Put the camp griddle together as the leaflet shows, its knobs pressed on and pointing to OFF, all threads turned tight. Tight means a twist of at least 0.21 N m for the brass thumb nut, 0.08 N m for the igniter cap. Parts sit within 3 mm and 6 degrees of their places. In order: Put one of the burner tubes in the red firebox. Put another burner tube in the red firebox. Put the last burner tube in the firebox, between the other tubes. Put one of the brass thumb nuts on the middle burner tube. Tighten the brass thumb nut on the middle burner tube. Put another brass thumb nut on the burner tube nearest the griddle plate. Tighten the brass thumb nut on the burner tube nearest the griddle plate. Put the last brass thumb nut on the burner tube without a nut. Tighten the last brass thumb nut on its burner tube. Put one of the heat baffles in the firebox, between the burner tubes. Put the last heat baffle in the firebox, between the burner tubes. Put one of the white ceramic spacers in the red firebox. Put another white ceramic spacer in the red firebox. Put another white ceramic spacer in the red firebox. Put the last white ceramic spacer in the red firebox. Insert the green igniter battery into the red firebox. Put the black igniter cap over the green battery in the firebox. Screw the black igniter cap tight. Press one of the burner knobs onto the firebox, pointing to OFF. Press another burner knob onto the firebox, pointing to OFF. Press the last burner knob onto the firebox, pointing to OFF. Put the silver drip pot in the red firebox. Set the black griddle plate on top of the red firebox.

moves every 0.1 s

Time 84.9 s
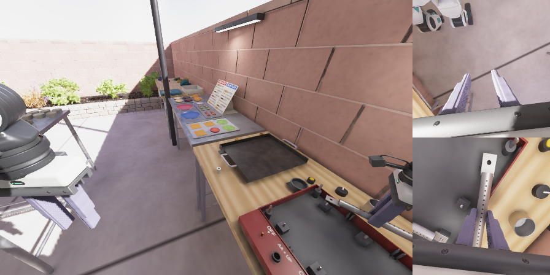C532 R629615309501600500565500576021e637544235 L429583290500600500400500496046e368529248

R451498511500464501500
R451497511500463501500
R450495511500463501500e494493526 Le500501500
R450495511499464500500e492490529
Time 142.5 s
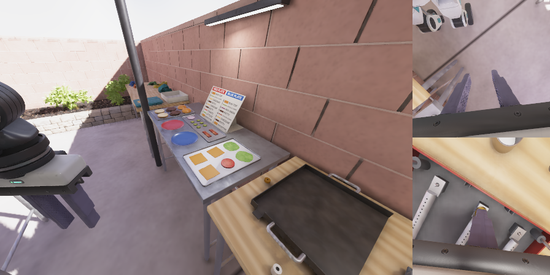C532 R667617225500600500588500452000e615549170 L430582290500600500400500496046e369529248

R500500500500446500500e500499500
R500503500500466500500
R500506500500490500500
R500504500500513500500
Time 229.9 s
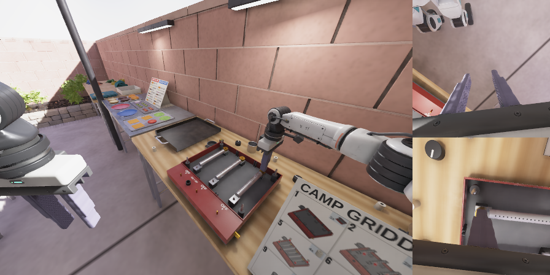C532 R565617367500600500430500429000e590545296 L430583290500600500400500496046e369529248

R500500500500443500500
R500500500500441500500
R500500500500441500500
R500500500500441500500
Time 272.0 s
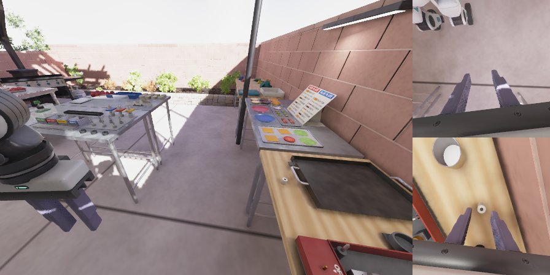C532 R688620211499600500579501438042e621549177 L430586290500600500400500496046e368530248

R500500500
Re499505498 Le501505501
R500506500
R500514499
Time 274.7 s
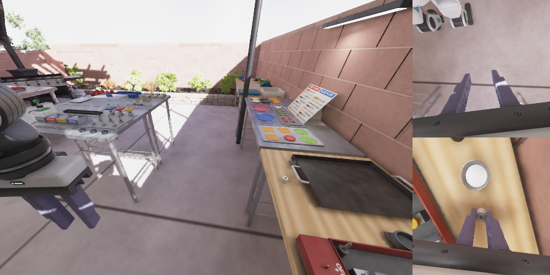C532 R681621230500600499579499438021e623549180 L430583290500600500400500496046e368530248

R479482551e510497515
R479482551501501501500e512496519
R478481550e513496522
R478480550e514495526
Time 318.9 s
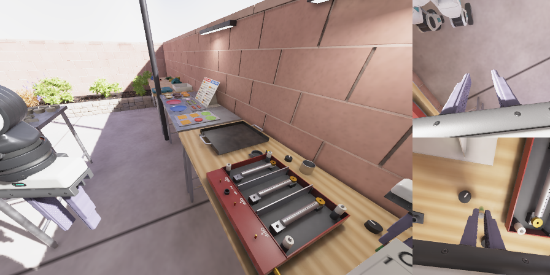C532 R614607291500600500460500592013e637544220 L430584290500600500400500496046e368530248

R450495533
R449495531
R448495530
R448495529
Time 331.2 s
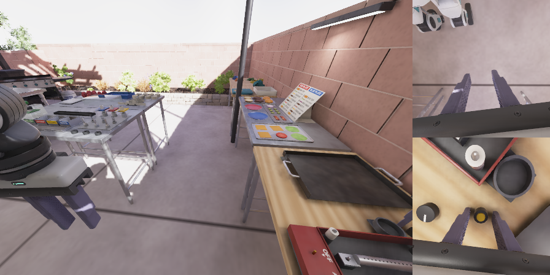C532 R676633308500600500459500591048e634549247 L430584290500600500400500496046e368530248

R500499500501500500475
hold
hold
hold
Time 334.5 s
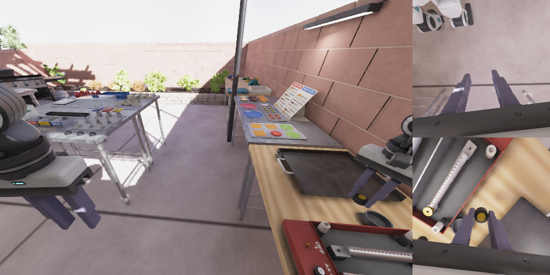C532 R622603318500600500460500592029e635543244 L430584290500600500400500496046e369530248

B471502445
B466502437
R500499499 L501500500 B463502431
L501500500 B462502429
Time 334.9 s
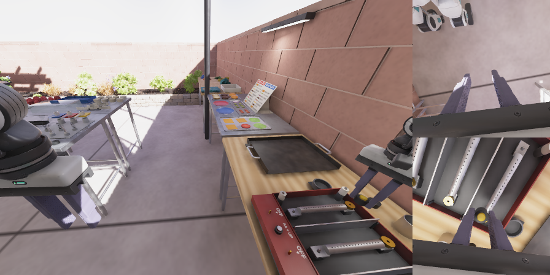C532 R623603317500600500460500592029e635543244 L430584290500600500400500496046e369530249

B463502431
R499499500500501500500 B466502435
B470502443
B476502454
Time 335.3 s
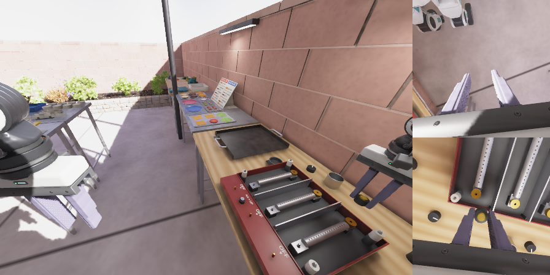C532 R623603318500600501461499592029e635543244 L430584290500600500400500496046e369530249

L499500500 B483501467
R499501502 B491500482
L499501501
R499501502499499500500 L499501501
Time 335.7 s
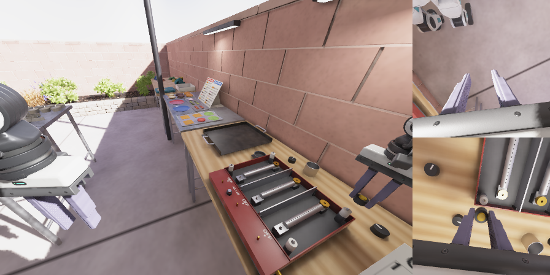C532 R622603318500600501461499592029e635543244 L430584290500600500400500496046e368530249

hold
hold
hold
R490497502500495500500
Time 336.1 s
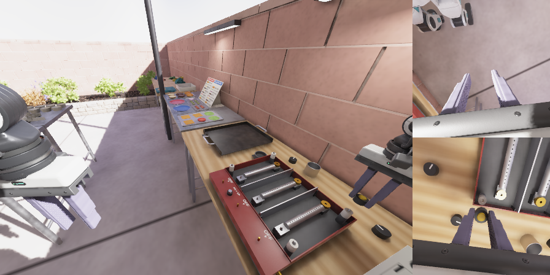C532 R622603318500600500460500592029e635543244 L430584290500600500400500496046e368530248

R477495505500488500500
R462496508500480500500
R450500509500473500500
R443503511500469500500
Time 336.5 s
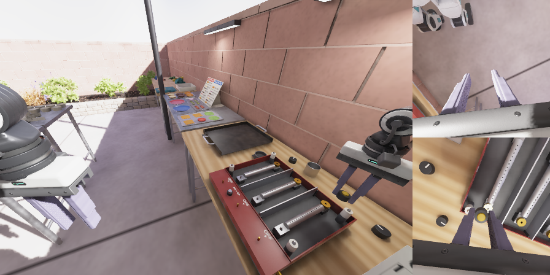C532 R607602321500600500436500576029e633544251 L430584290500600500400500496046e368530248

R441504512500468501500
R440504512500468501500
R440505512500468501500e480500536
R440505512500468501500e476498538
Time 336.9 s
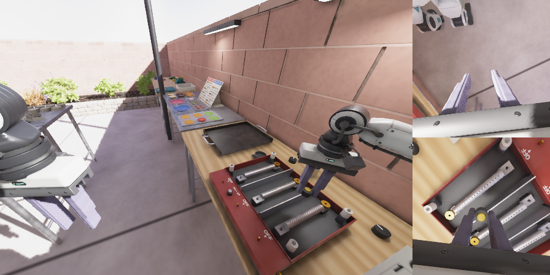C532 R580604326500600500407500537029e625545266 L430584290500600500400500496046e368530248

R440504512501468501500
R440504512501468501500
R440504512500468501500
R440505512500468500500
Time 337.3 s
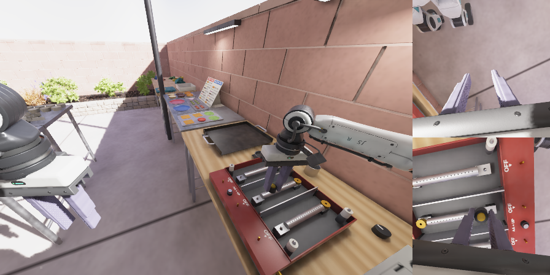C532 R554605331499600499401499488029e611545283 L430583290500600500400500496046e369530248

R440506512501468500500
R442508511501470501500
R448510511501472501500
R462514508501479501500
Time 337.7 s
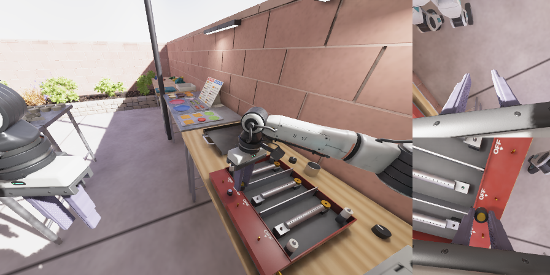C532 R529609336500600499417499445029e592547295 L430583290500600500400500496046e369530248

R476516505501487501500
R490511502
R498503500500499500500
hold
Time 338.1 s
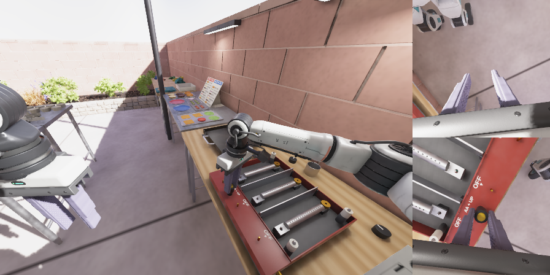C532 R522613337499600500424499435029e587549297 L430583290500600500400500496046e368530248

hold
R500500500
hold
R500500501
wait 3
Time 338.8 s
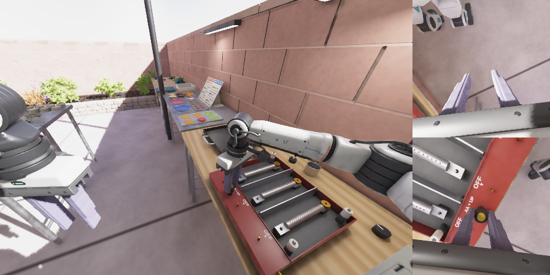C532 R522613337499600500424499435029e586549297 L430583290500600500400500496046e369530248

R499501501
R499503501
R500504501
R500505501
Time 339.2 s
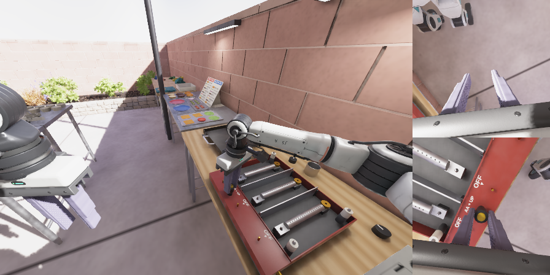C532 R522614338499600500424499435029e586549297 L430583290500600500400500496046e369530248

R500505500
R500505500
R500505500
R500505500
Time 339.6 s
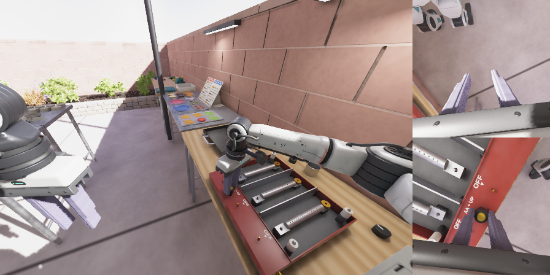C532 R522617338499600499424499435029e586550297 L430583290500600500400500496046e369530248

R500505500
R500505500
R500503500
hold
hold
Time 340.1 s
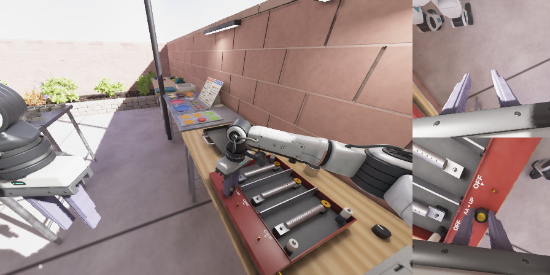C532 R522618338499600500424499435029e586551297 L430583290500600500400500496046e368530248

R500501500500524500500
R500501500500548500500
R500501500500557501500
R500501500500558501500
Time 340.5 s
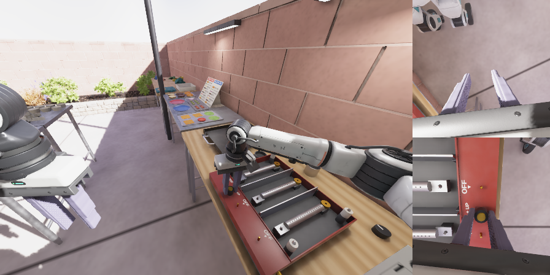C532 R522618338499600500401499487029e586552297 L430584290500600500400500496046e369530248

R500501500500558500500
R500501500500557500500
R500501499500557500500
R500501499500558500500
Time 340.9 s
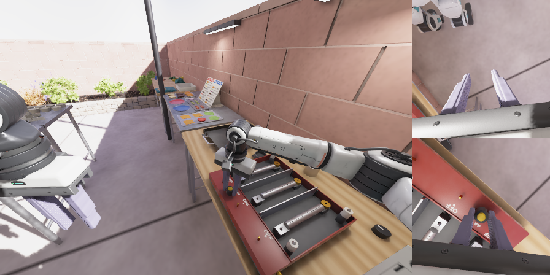C532 R522618338500600501426499568029e586553297 L430584290500600500400500496046e369530248

R500501499500558500500
R500501499500558500500
R500501499500558501500e500500500
R500501499500558500500
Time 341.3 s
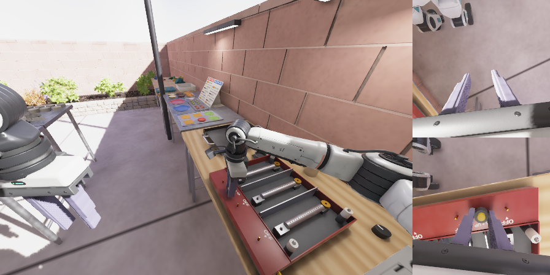C532 R522619338500600501505499600029e586554297 L430584290500600500400500496046e369530248

R500501499500557500500
R500501499500557500500
R499501499500558500500
R499501499500558500500
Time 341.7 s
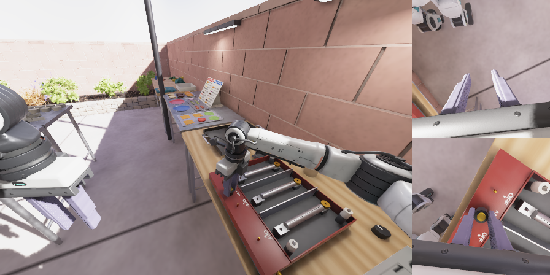C532 R522619338501600500580499560029e585556297 L430584290500600500400500496046e368530248

R499501499500558500500
R499501499500558500500
R499501499500557500500
R499501499500557500500
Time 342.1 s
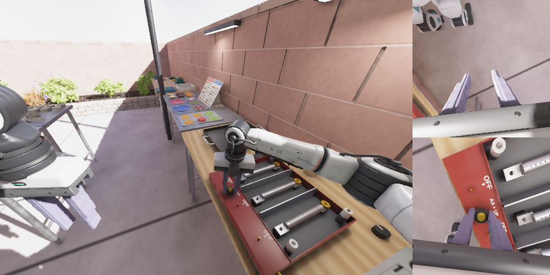C532 R522619338501600500597499477029e585558297 L430584290500600500400500496046e368530248

R499501499500558500500
R499501500500558500500
R499501500500558500500
R499501500500557500500
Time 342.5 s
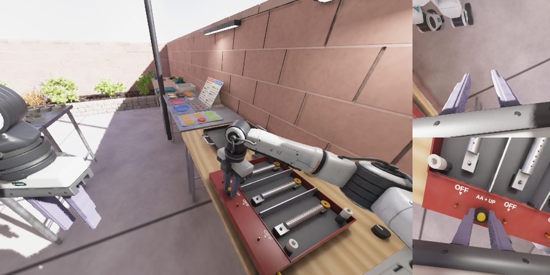C532 R522619338500600499545499411029e584560297 L430584290500600500400500496046e368530248

R499501500500557500500
R499501500500554500500
R499500500500534500500
hold
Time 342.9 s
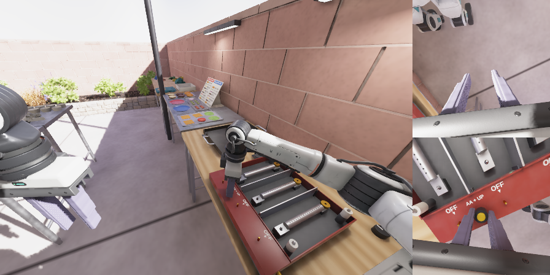C532 R522619338500600500475499403029e584562296 L430584290500600500400500496046e368530248

hold
R499500500500500500500
R499500500500500500510
R499500500500500500508
hold
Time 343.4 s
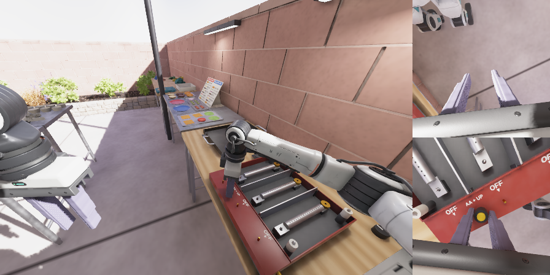C532 R522619338500600499473499404039e584562296 L430584290500600500400500496046e368530248

hold
R501500500500496500500
R501500500500475500500
R501500500501453500500
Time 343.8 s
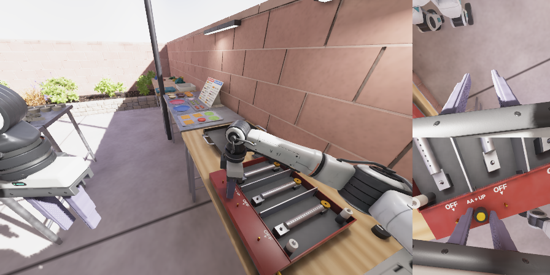C532 R522619338500600500499500400037e584562296 L430584290500600500400500496046e368530248

R501500500501443500500
R500499500500441500500
R500499500500441500500
R500500500500441500500
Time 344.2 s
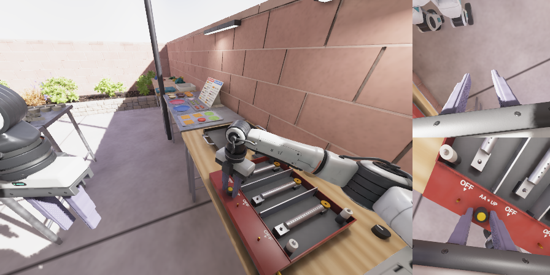C532 R522619337500600500577500436037e585559297 L430584290500600500400500496046e368530248

R501500500500441500500
R500500500500441500500
R500500500500441500500
R500500500500441501500
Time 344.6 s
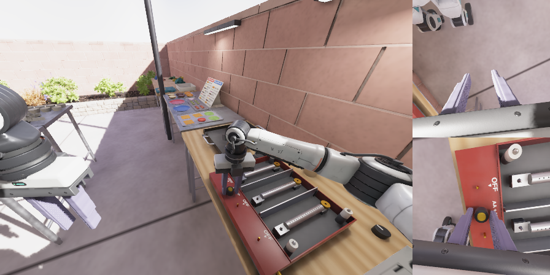C532 R522619338500600500598500520037e585557297 L430584290500600500400500496046e368530248

R500500500500441501500
R500500500500441500500
R500500500500441500500
R500500500500441500500
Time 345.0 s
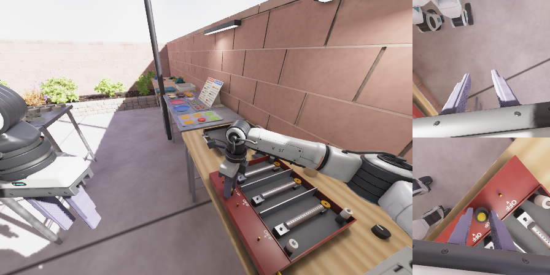C532 R522619337500600500545500589037e586555297 L430584290500600500400500496046e369530248

R500500500500441500500
R500500500500441500500
R500500500500441500500
R500500500500441500500
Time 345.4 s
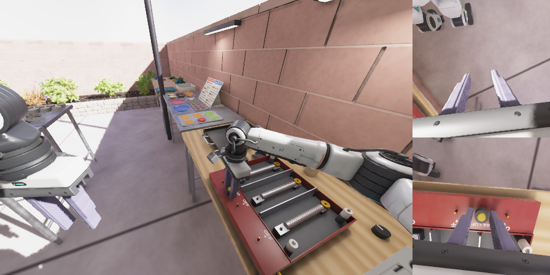C532 R522619337500600500459500591037e586553297 L430584290500600500400500496046e368530248

R500500500500441500500
R500500500500441500500
R500500500500441500500
R500500500500441500500
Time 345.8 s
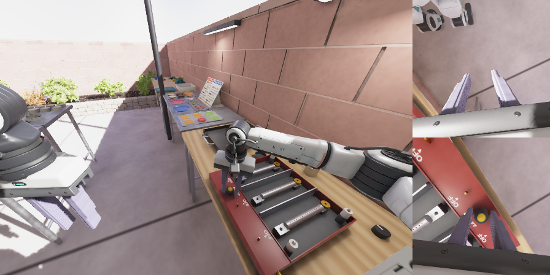C532 R522619337500600500403500525037e586552297 L430584290500600500400500496046e368530248

R500500500500441500500
R500500500500441500500
R500500500500441500500
R500500500500445500486
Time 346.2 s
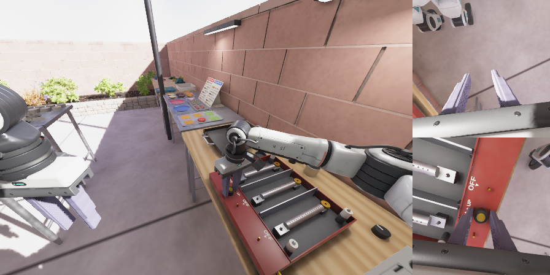C532 R522619337499600500420500441037e586551297 L430584290500600500400500496046e368530248

R500500500500466500500
R500500500500488500500
hold
hold
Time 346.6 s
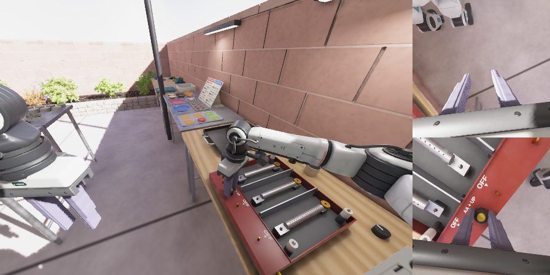C532 R522619338499600500433500426029e586551297 L430584290500600500400500496046e368530248

hold
R500500499500504500500
R500500499500525500493
R500500499500547500504
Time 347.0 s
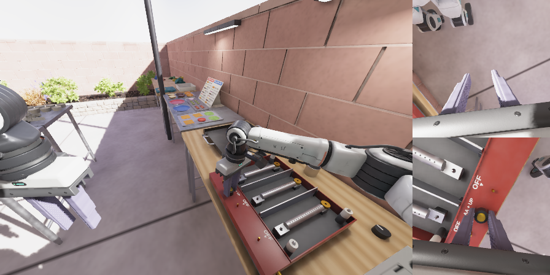C532 R522619337499600500416500446029e586551297 L430584290500600500400500496046e368530248

R500500500500557500500
R500500500499559500500
R500500500499559500500
R500500500500559500500
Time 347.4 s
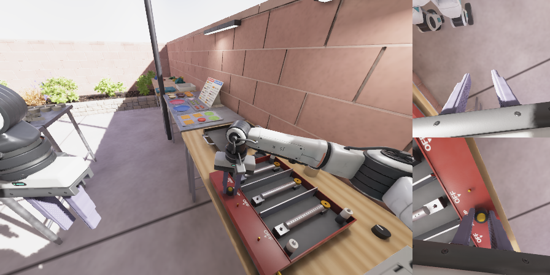C532 R522619338500600500405500531029e586552297 L430584290500600500400500496046e369530248

R500500500500559500500
R500500499500559500500
R500500499500559500500
R500500499499559500500
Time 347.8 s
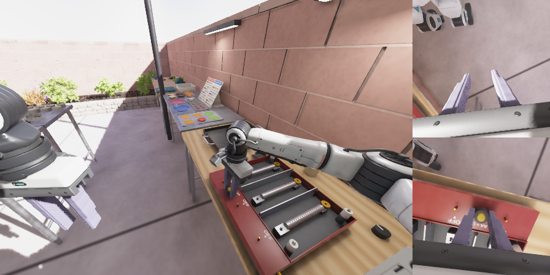C532 R522619337500600500464500593029e586554297 L430584290500600500400500496046e368530248

R500500499499559500500
R500500499500559500500
R500500499500559500500
R500500499499559500500
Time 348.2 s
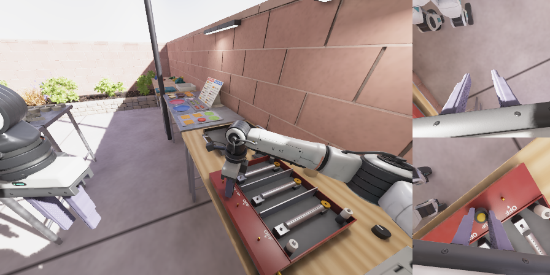C532 R522619338500600500551500586029e586555297 L430584290500600500400500496046e368530248

R500500499499559500500
R500500499500559500500
R500500499500559500500
R500500499500559500500
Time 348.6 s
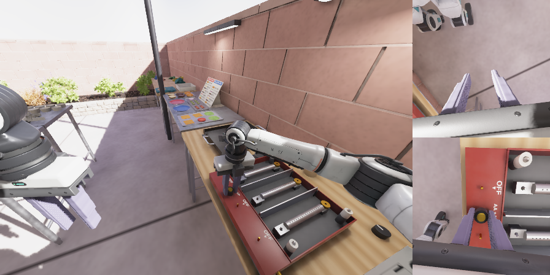C532 R522619338500600500599500515029e585557297 L430584290500600500400500496046e368530248

R500500499500559500500
R500500499500559501500
R500500499500559501500
R500500499500559500500
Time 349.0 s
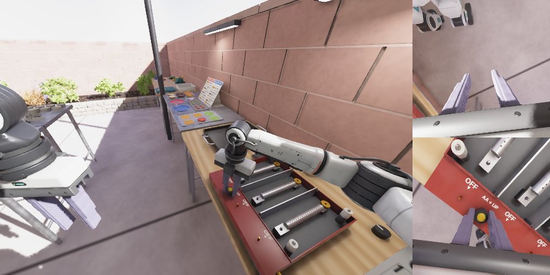C532 R522619338500600500573500432029e585559296 L430584290500600500400500496046e368530248

R499500499500559500500
R499500499500559501500
R499500499500559501500
R499500499500555500500
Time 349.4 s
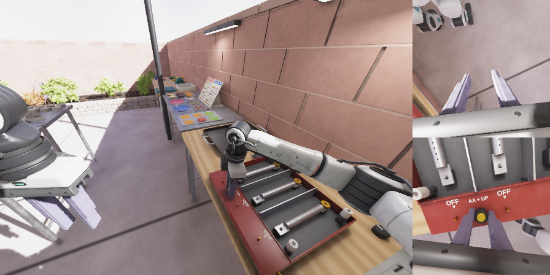C532 R522620338500600500494500400029e584562296 L430584290500600500400500496046e368530248

R499500499500535500500
hold
hold
hold
R499500499500500500510
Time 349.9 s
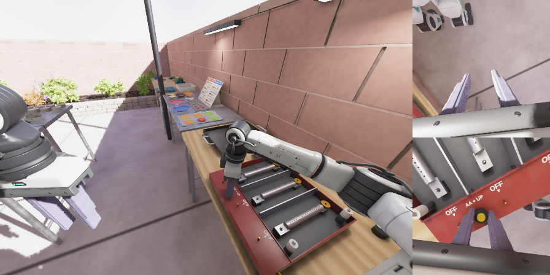C532 R522620338500600500473500404029e584563296 L430584290500600500400500496046e368530248

R499500499500500500508
hold
hold
hold
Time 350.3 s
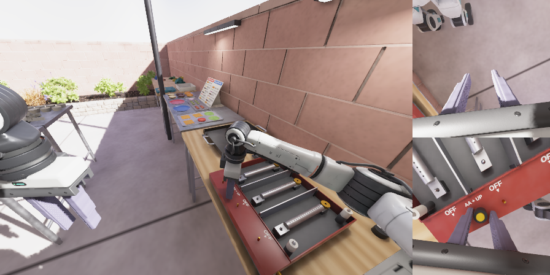C532 R522620337500600500473500404037e584563296 L430584290500600500400500496046e368530248

hold
R500500501500486500500
R500499501500462500500
R500499500500447500500
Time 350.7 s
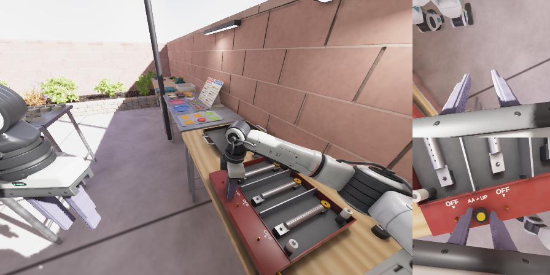C532 R522619338500600500510500400037e584562296 L430584290500600500400500496046e368530248

R501500500500442500500
R501500500500441500500
R500500500500441501500
R500500500500441501500
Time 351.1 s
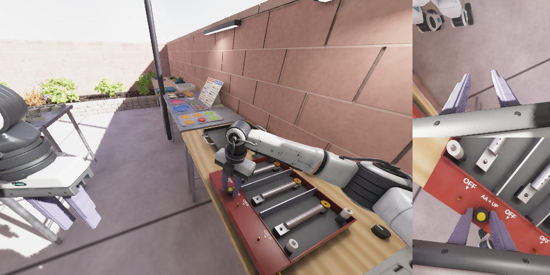C532 R522619337500600500584500445037e585560296 L430584290500600500400500496046e368530248

R500500500500441500500
R500500500500441500500
R500500500500441500500
R500500500500441500500
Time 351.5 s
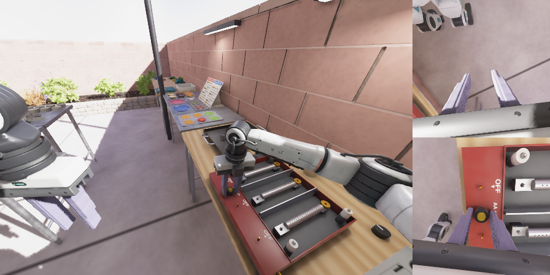C532 R522619337500600500595500531037e585557297 L430584290500600500400500496046e368530248

R500500500500441500500
R500500500500441500500
R500500500500441501500
R500500500500441501500
